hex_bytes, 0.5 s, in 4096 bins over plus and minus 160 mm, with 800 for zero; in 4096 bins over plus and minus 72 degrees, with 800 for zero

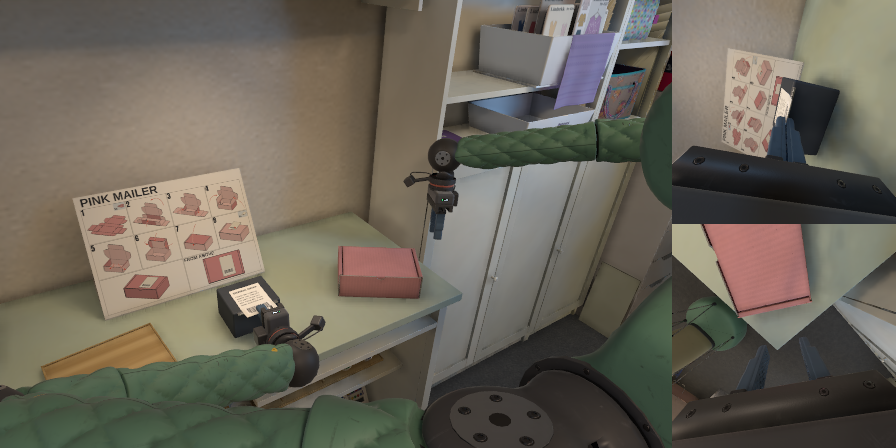R 296 628 1108, 0 99 -16, 0 16 99, 43. L -140 702 843, -44 14 89, 7 99 -12, 0. Base. Camera 782, 2 49 87, 100 -4 0

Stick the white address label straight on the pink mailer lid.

8028058038008008009BC81C7F17138007FD7FCFF9800800800
